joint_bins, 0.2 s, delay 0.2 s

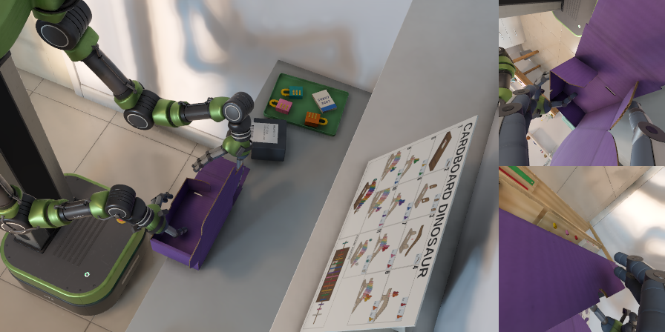R joints -20 -2 120 -5 -76 -106, 503 5 814, 19 65 -73, -79 55 28, 93, tips 0 -55 146, 12 55 147, -12 55 147. L joints 7 25 95 23 -105 -139, 575 153 873, -28 -67 -69, 78 26 -57, 126, tips 0 76 145, 12 -74 147, -12 -74 147. Torso joints 506. Base. Camera 998 -696 2471, -18 49 -85, 91 40 4

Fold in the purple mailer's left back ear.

128 128 128 128 128 128 224 128 128 128 128 128 128 128 128 128 122 121 137 129 129 135 255 128 127 128 128 128 128 128 128 128 128 128 128 128
